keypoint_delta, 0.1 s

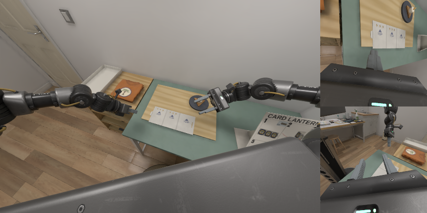R 192 431 307, -93 27 -24, -32 -30 90, 50. L -156 556 359, 59 77 24, 76 -44 -48, 0. Base. Camera 688, 0 81 58, 100 0 0

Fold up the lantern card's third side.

R498518520505479479506525486 L515518494508491503510491505 B500500500
